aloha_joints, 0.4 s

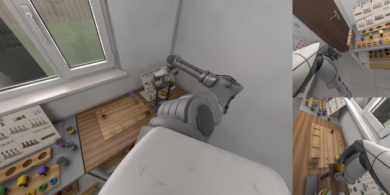R joints -47 62 51 104 102 -72 -45, 255 -710 279, 0 -1 -100, 92 39 -1, 29, tips 15 27 134, 26 72 135, 7 73 136, -11 45 63. L joints -3 56 28 134 61 -96 22, 451 510 373, 0 0 -100, -100 0 0, 104, tips 9 10 133, 25 -112 135, 6 -113 135, -11 -113 131. Torso joints 811. Base. Head -66 44. Camera 84 -76 774, 29 -66 -70, -91 -40 0
[-0.052, 0.974, 0.493, 2.340, 1.058, -1.677, 0.384, 1.00, 0.009, 0.010, 0.133, 0.025, -0.112, 0.135, 0.006, -0.113, 0.135, -0.011, -0.113, 0.131, -0.817, 1.079, 0.897, 1.815, 1.778, -1.250, -0.794, 0.28, 0.015, 0.027, 0.134, 0.026, 0.072, 0.135, 0.007, 0.073, 0.136, -0.011, 0.045, 0.063, 0.811, 0.000, 0.000, 0.000, -1.155, 0.769]

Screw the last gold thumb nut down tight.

[-0.052, 0.974, 0.492, 2.340, 1.058, -1.677, 0.384, 1.00, 0.009, 0.010, 0.133, 0.025, -0.112, 0.135, 0.006, -0.113, 0.135, -0.011, -0.113, 0.131, -0.602, 1.255, 0.740, 1.514, 2.000, -1.710, -1.525, 0.25, 0.016, 0.030, 0.134, 0.026, 0.071, 0.135, 0.007, 0.071, 0.136, -0.011, 0.043, 0.070, 0.811, 0.000, 0.000, 0.000, -1.154, 0.769]
